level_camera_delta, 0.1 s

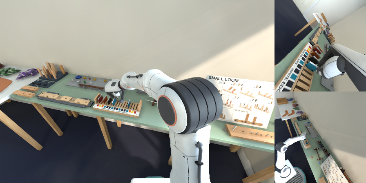R -174 560 634, -2 92 39, -95 -14 29, 0, tips 21 57 176, 24 76 178, 9 64 89, -15 61 79, -31 59 72. Camera 643, 0 62 78, 100 0 0

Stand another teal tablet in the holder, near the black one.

R502509509500500500500t501508498i501491497m500500500r500500500l501500500
